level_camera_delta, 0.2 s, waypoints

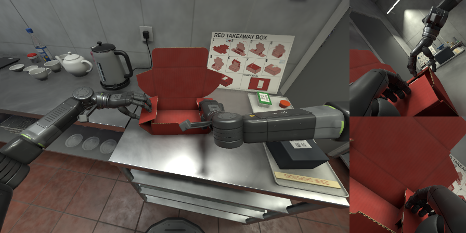R 115 396 366, 0 93 38, 0 -38 93, 65, tips 15 7 125, 21 87 125, 4 87 125, -12 87 122, -28 89 109. L -132 394 390, 68 73 2, -73 68 -2, 56, tips 15 -11 124, 21 -82 125, 4 -83 125, -13 -83 122, -28 -85 109. Base. Head 0 38. Camera 1275, 0 73 69, 100 0 0

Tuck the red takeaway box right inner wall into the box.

R501512498495500500485t500500500i499500500m500490501r500499500 L514504501500500508500t500500500i500500500m499501500r500500500l500500500 B500500500
